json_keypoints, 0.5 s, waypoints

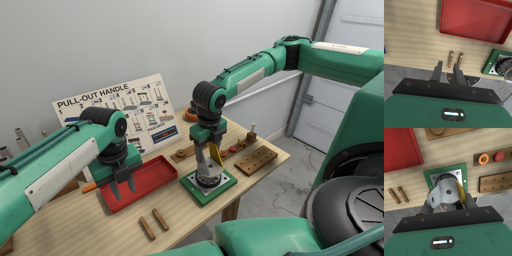R 474 42 129, 0 -1 -100, -4 -100 1, 63. L 495 318 149, 0 -1 -100, -4 -100 1, 28. Base. Camera 103 403 598, 64 -51 -58, -64 -77 -2
{"right": {"points": [473.4, 42.9, 249.1, 475.6, 83.6, 128.9, 472.0, 0.7, 129.4]}, "left": {"points": [495.2, 318.9, 269.4, 493.8, 294.3, 149.5, 495.9, 342.2, 149.2]}, "base": [0.0, 0.0, 0.000]}

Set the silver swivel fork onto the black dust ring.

{"right": {"points": [471.5, 45.7, 249.5, 473.2, 81.4, 129.3, 470.2, 8.7, 129.7]}, "left": {"points": [495.1, 318.4, 269.3, 493.8, 294.0, 149.4, 495.9, 341.9, 149.2]}}
